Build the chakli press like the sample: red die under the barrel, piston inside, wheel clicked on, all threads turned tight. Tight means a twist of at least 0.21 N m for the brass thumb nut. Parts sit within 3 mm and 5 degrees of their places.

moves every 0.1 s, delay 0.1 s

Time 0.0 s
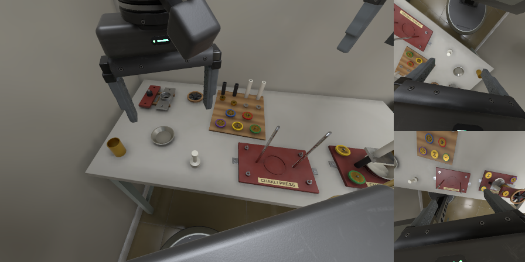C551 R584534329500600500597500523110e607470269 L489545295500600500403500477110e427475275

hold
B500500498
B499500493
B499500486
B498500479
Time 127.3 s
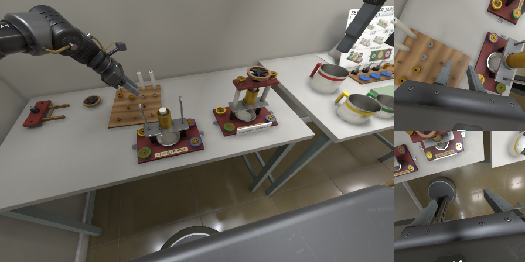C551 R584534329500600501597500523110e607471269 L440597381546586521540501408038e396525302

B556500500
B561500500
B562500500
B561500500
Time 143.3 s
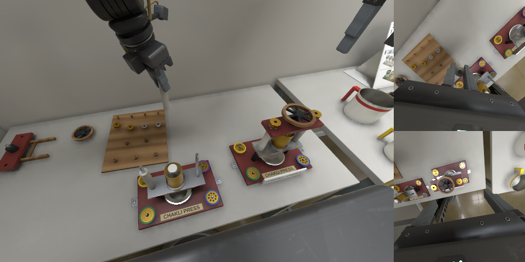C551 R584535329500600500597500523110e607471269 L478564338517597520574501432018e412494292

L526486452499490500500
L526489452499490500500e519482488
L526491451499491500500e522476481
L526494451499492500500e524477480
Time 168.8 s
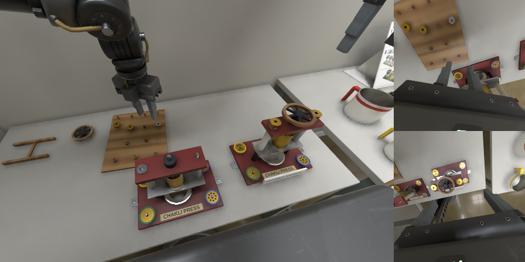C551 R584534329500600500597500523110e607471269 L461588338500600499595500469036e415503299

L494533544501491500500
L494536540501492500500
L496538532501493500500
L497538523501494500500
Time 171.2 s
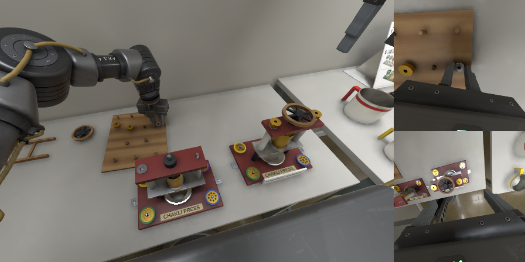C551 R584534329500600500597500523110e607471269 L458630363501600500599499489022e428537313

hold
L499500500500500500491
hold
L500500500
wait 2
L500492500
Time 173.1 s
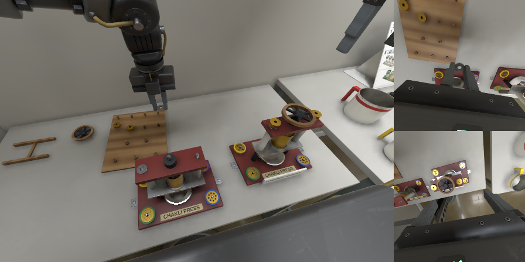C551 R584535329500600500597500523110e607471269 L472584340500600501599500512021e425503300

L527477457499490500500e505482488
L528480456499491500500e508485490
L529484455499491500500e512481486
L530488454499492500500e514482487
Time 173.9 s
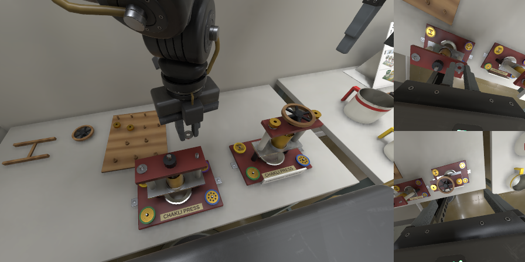C551 R584535329500600500597500523110e607471269 L496573301500600501593500537021e433488290

L509515487
L503510495
L500504499
hold
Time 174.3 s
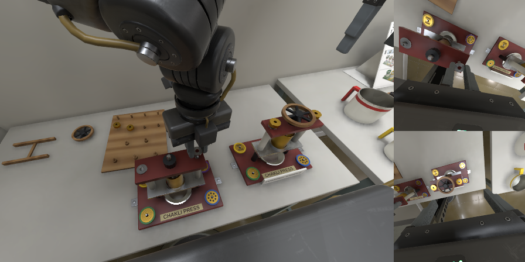C551 R584535329500600500597500523110e607471269 L499578296500600500592500539021e438491292

hold
L500504500
L500508500500499500500
L500509499
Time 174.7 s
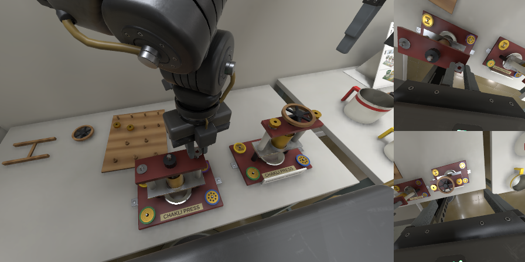C551 R584535329500600500597500523110e607471269 L499579296500600500592500539021e438491293

L500508499
L500508500
L500507500
L499504500
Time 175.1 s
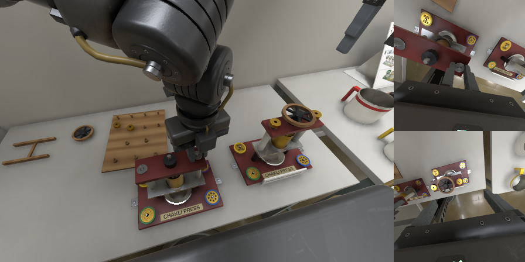C551 R584535329500600500597500523110e607471269 L499583296500600500592500540021e439494295

hold
hold
hold
L500500500500500500515
hold
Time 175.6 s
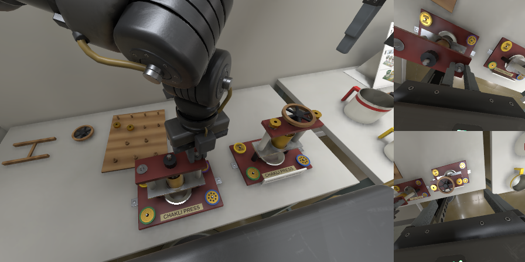C551 R584535329500600500597500523110e607471269 L499583296500600500592500540021e439494295

hold
hold
L500495499
L500487499
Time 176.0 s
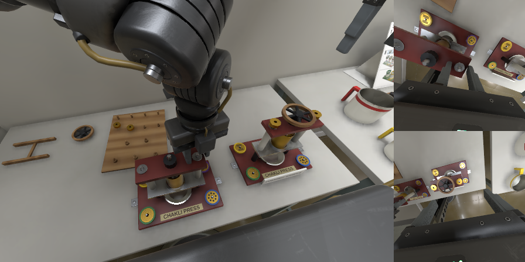C551 R584535329500600500597500523110e607471269 L499583296500600500592500540036e439495295

L493480505500499500500
L481477514500497500500
L470482523500495500500
L461492529500494500500
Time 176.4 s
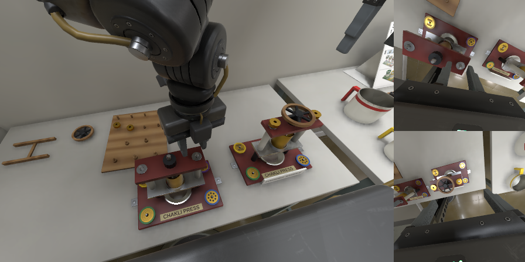C551 R584535329500600500597500523110e607471269 L496576299500600500591500542036e434491292

L457500532500492500508e466501497
L457504532500492500500
L458506531500491500500
L458509531501491500500
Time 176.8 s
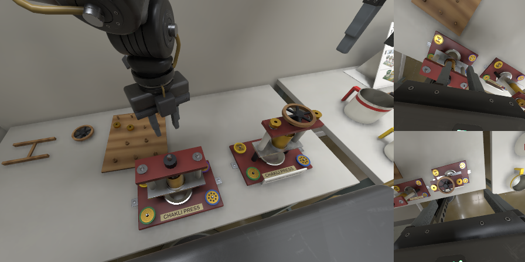C551 R584535329500600500597500523110e607471269 L479575312500600500586500551039e420491291

L457511532501490501500
L458512532500490501500
L459513531500490500500e482510501
L459515530501490500500e486504498
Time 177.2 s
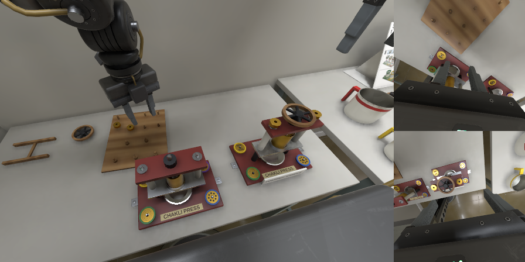C551 R584535329500600500597500523110e607471269 L461579325500600500578500563044e409496293

L460516530501490500500e489505499
L459516530501490500500
L460519529500490501500
L461521530500490501500
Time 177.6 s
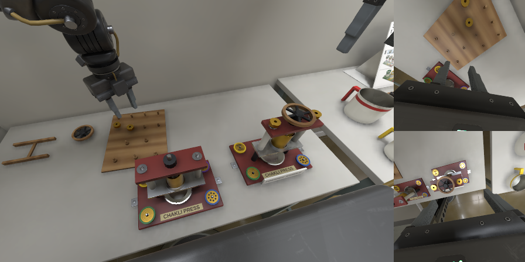C551 R584534329500600500597500523110e607471269 L443586339501600500568500574044e403499293

L463523529500491500500
L463524528501491500500
L465527526501491500500
L466531526501492501500
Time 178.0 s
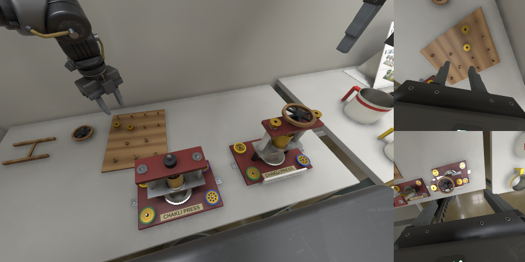C551 R584535329500600500597500523110e607471269 L427595352500600500556500583044e400509297

L471534523500493501500
L479536518500494500500
L487532511501496500500e497528509
L494522504501498500500e496520505
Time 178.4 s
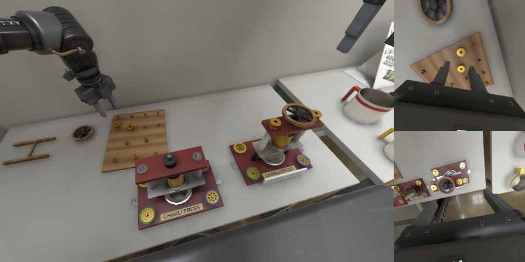C551 R584534329500600500597500523110e607471269 L415608360500600499548501588044e400521303

L499511501
hold
hold
hold
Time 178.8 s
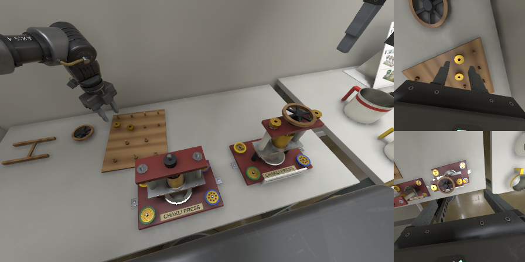C551 R584534329500600500597500523110e607471269 L412616363500600500545500589044e399527304

hold
L499510499500499500500
L499521499
L500529500
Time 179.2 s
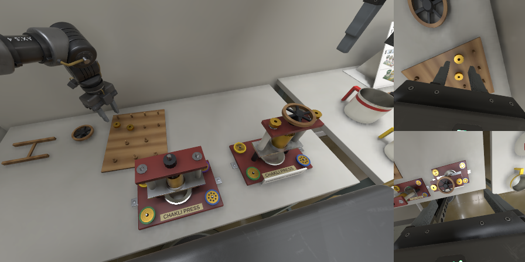C551 R584534329500600500597500523110e607471269 L413616363500600500545500589044e399528304

L500530500e498526505
L500524500
L500515500
L501506500
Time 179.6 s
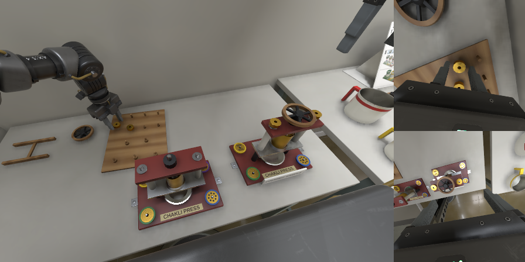C551 R584535329500600500597500523110e607471269 L412629362500600500544500590044e398537306

hold
hold
L500500500500500500479
hold
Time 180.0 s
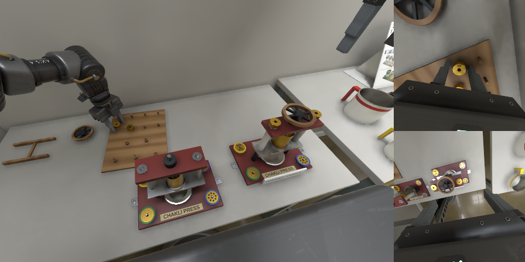C551 R584535329500600500597500523110e607471269 L412631363500600500544500590044e398538306

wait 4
L500499500500500500494
hold
hold
hold
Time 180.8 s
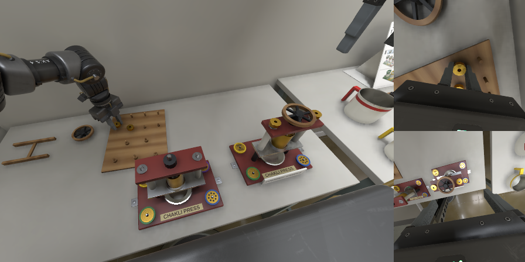C551 R584535329500600500597500523110e607471269 L413631362500600500544500590027e398538306

L500493500
L500484499
L501472498500498500500
L503463495500495500500
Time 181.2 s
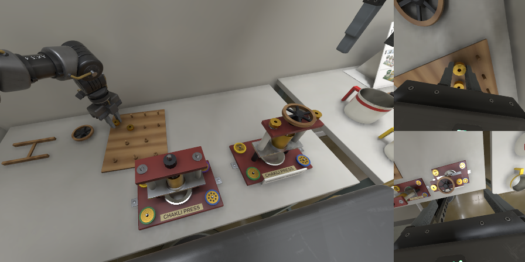C551 R584535329500600500597500523110e607471269 L413626362500600500544500590027e398536306

L508458489500492500500
L514456482500489500500
L518457475500487500500e493464485
L522461471499486500500e495463483
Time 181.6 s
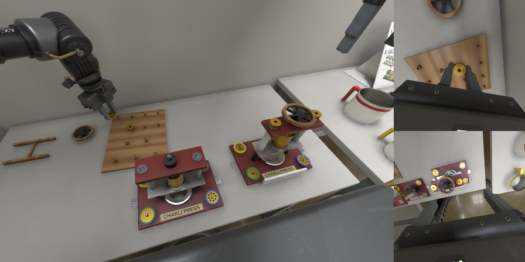C551 R584535329500600500597500523110e607471269 L417608357500600501532499595027e395525302

L525466467499485500500e497465483
L527469465499484500500e497470483
L527472464499483500500e499470483
L528475463499482499500e500474484
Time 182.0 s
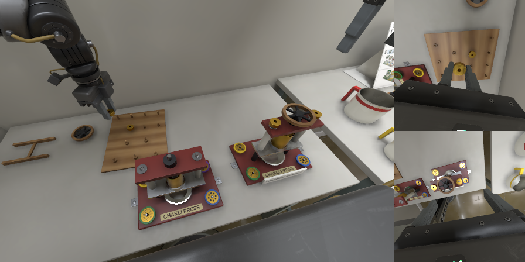C551 R584534329500600500597500523110e607470269 L427593343499600501509499600027e393510294

L530476461499482499500e502474484
L530478460499482500500e505475485
L531480460499482500500e506478487
L531482459499483499500
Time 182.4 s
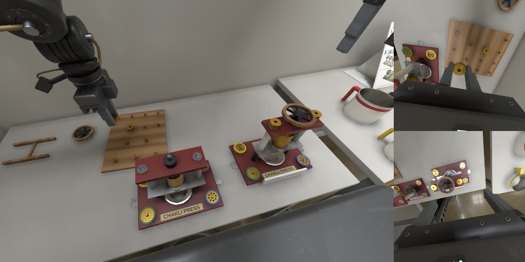C551 R584535329500600500597500523110e607471269 L440584326499600501483499598027e394499287

L532483459499483499500
L531485459499483500500
L532488458499485500500e513486495
L533490458499486499500e515486495
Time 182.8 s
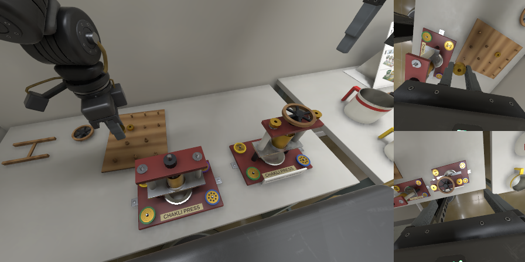C551 R584534329500600500597500523110e607471269 L453577308499600501459499591027e397492284

L532493458499487499500
L530497460499488500500
L522503471499492500500
L515507482499495499500
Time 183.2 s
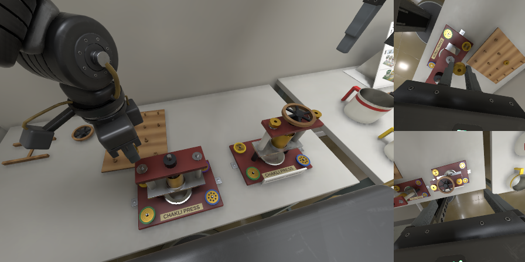C551 R584534329500600500597500523110e607471269 L465574291499600501443499582027e404486282

L508506492
hold
L500500499
hold
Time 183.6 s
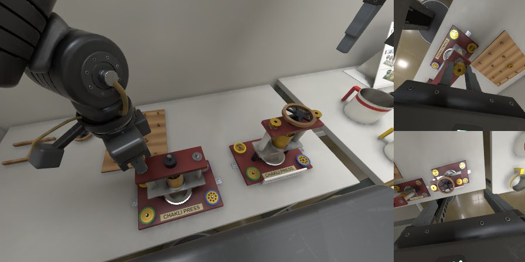C551 R584535329500600500597500523110e607471269 L468576288500600500441500581027e407487284

hold
hold
L500504500
L499509500
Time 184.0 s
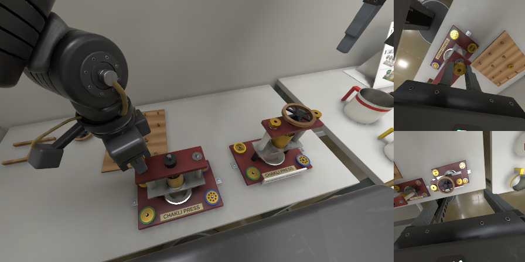C551 R584535329500600500597500523110e607471269 L468576288500600500441500581027e407487284

L499511500
L500509500
hold
L500501499
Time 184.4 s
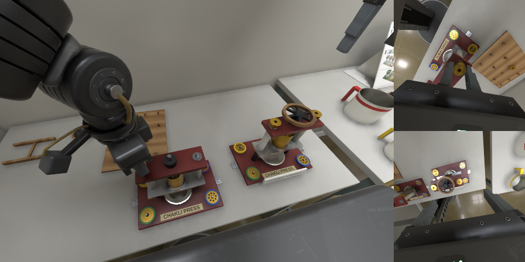C551 R584534329500600500597500523110e607471269 L468580288500600500441500581027e408489286

hold
hold
L500500500500524500490e501498499
L500500500500548500500
L500500500500558500500
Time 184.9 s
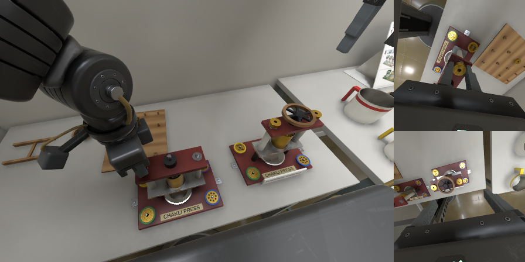C551 R584535329500600500597500523110e607471269 L468581288500600500462500592027e408489286

L500500500500558500500
L500500500500558500500e500500500
L500500500500558500500
L500500500500559500500
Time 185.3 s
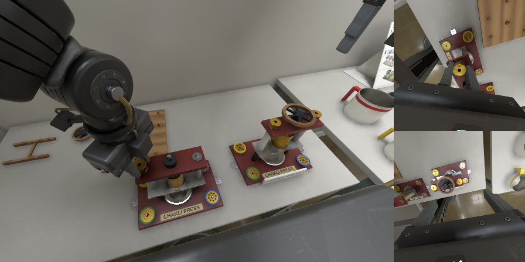C551 R584535329500600500597500523110e607471269 L468581288500600500545500589027e408490287

L500500500500559500500e499501501
L500500500500559500500
L500500500500558500500
L500500500500558499500e499502501
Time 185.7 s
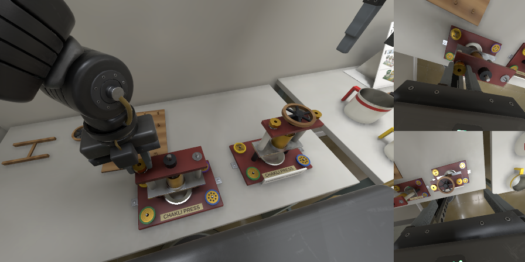C551 R584535329500600500597500523110e607471269 L468581288500600500597500522027e408490288

L500500500500558500500
L500500500500558500500
L500500500500558499500e498502500
L500500500500559499500
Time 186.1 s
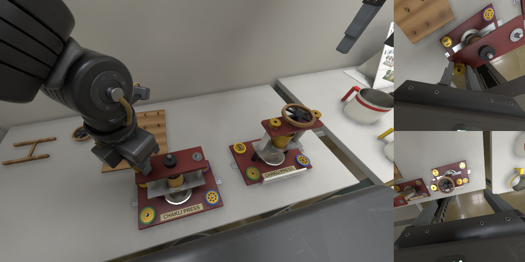C551 R584535329500600500597500523110e607471269 L468581288500600500580500440027e408492288

L500500500500558500500
L500500500500559500500
L500500500500558499500e499501500
L500500500500559500500
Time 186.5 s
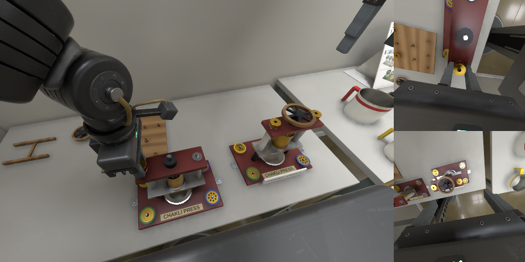C551 R584535329500600500597500523110e607471269 L468581288500600500506500400027e407492289

L500500500500559500500
L500500500499559500500
L500500500500558500500e500501500
L500500500500559500500
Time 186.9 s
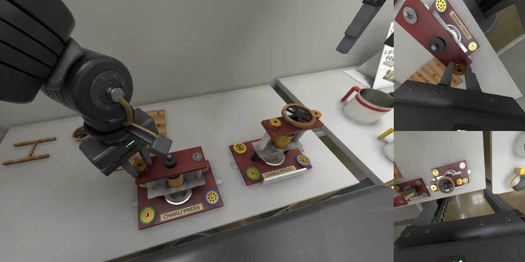C551 R584535329500600500597500523110e607471269 L468581288500600500435500424027e407493290

L500500500500558500500
L500500500500559500500e500501501
L500500500500554500500
L500500500500535500500
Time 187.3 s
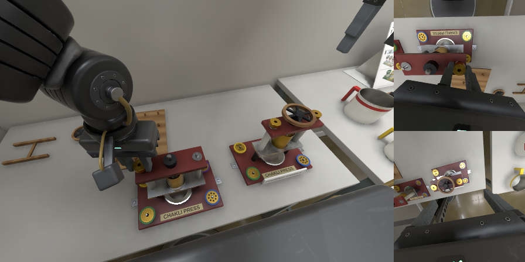C551 R584535329500600500597500523110e607471269 L468581288500600500401500510027e407494290

hold
L500500500500502500500
hold
L500500500500496500510
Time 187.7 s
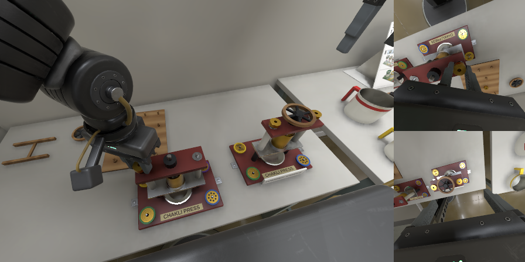C551 R584535329500600500597500523110e607471269 L468581288500600500405500531027e407494290

L500500500500475500500
L500500500500453500500e501497498
L500500500500442500500
L500500500500439500500
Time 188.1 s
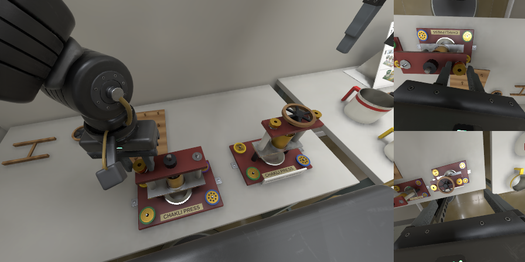C551 R584535329500600500597500523110e607471269 L468581288500600500401500485037e407494290

L500500499500440500500e500498498
L500500500500439500500
L500500500500440500500
L500500500500440500500e499498498
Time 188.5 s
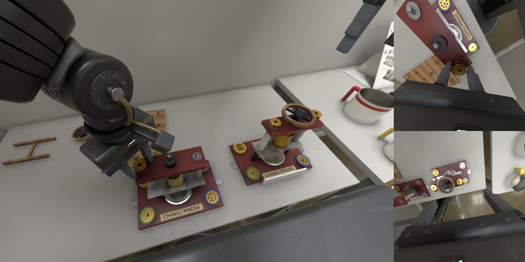C551 R584535329500600500597500523110e607471269 L468581288500600500451500413037e407493289

L500500500500440500500
L500499500500440500500
L500500499500440500500e500497498
L499500500500440500500
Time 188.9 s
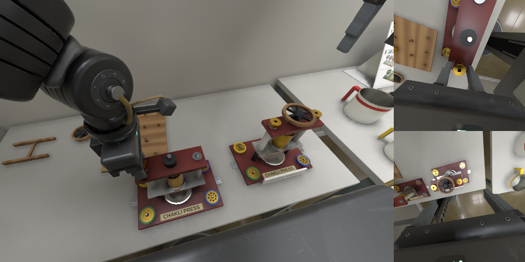C551 R584534329500600500597500523110e607471269 L468581288500600500537500407037e407492289

L500500500500440500500
L500500500500440500500e501497498
L500500500500439500500
L500500500500439500500
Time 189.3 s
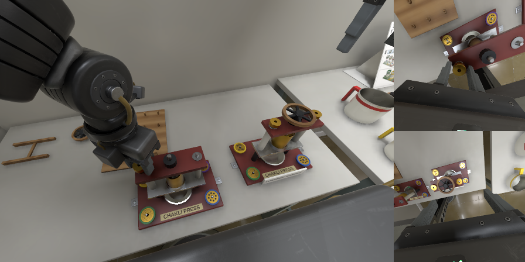C551 R584534329500600500597500523110e607471269 L468581288500600500596500471037e408491288

L500500499500440500500
L500500500500440500500e502496497
L500500500500440500500
L500499500500439500500
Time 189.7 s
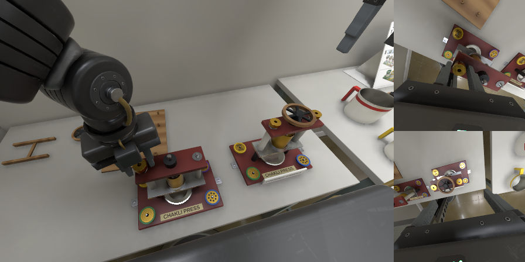C551 R584535329500600500597500523110e607471269 L468581288500600500582500557037e408490287

L500500500500440500500
L500500500499440500500e501498498
L500500500499439500500
L499500500500447500482
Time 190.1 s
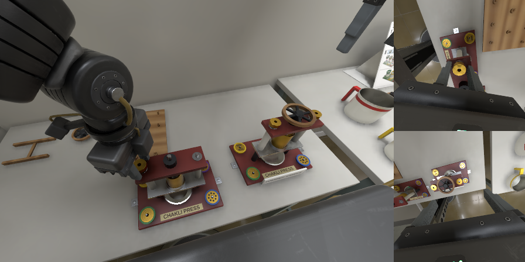C551 R584535329500600500597500523110e607471269 L468581288500600500506500600037e408490287

L499500499500490500500
L500500499500534500500e501499500
L500500500500556500500
L500500500500560500500
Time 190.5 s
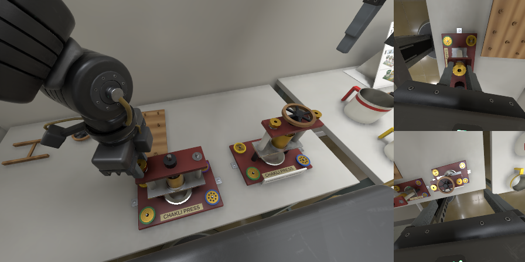C551 R584535329500600500597500523110e607471269 L468581288500600500510500599029e408490287

L500500500500561500500
L500500500500560500500e500500500
L500500500500560500500
L500500500500560500500
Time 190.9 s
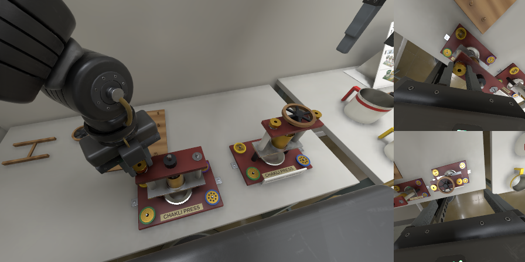C551 R584535329500600500597500523110e607471269 L468581288500600500584500554029e408490288

L500500500500560500500
L500500500500561500500e500500500
L500500500500560500500
L500500500500560500500
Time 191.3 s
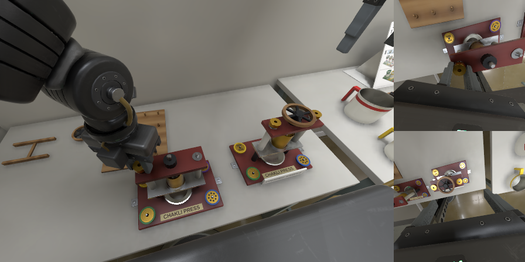C551 R584535329500600500597500523110e607471269 L468581288500600500595500468029e408491288

L500500500500561499500
L500500500500561499500e499500500
L500500500500560500500
L500500500500560500500
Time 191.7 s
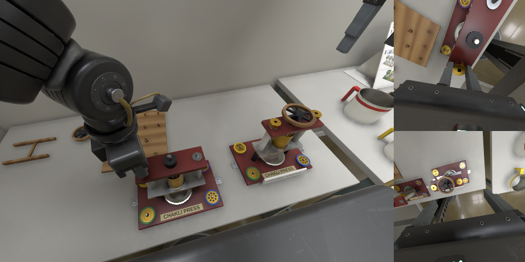C551 R584535329500600500597500523110e607471269 L468581288500600500534500406029e408492289

L500500500500561500500
L500500500500560500500e499501500
L500500500500560500500
L500500500500561500500
